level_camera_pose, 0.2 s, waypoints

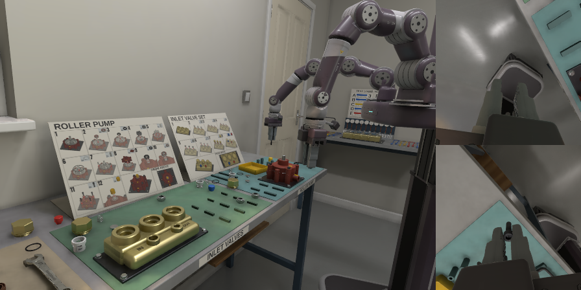R 336 260 1549, 0 100 0, 93 0 37, 12. L 326 227 872, 0 100 1, -15 -1 99, 19. Base. Camera 378, 1 20 98, 100 -5 0
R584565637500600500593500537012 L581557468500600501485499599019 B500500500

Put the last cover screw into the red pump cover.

R584565634499600500593500537000 L582557468500600500485500599019
